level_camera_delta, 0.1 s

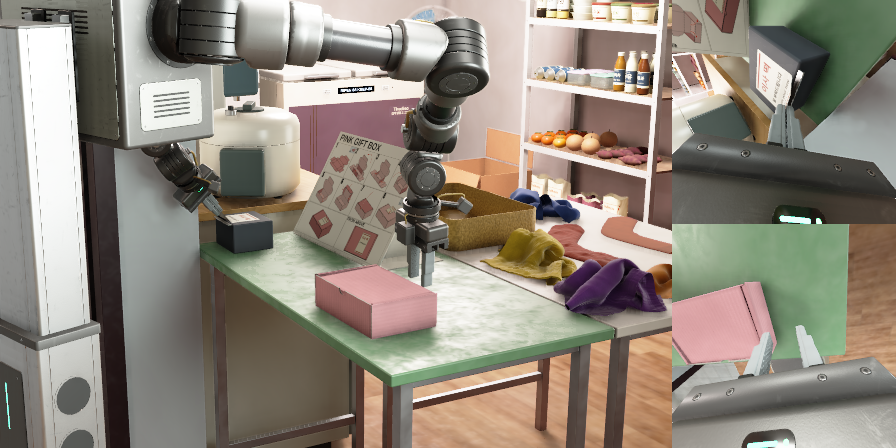R 158 572 1869, 1 99 17, 49 14 -86, 34. L -302 600 2528, 39 70 60, -65 67 -35, 0. Base. Camera 707, 0 24 97, 100 0 0

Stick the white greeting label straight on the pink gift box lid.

R501500501 L511485506500500500499 B500500500
